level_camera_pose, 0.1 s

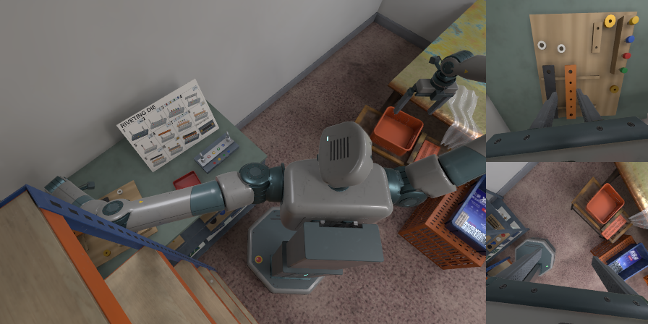R 685 939 658, 0 100 0, 100 0 -4, 128. L -708 1144 292, -10 99 -8, 62 0 -78, 48. Base. Camera 1253, -3 91 42, 100 3 0
R671735415500600500600500496128 L323786323490599492562500422048 B500500500

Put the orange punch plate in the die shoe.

L316791316489599493553500415048
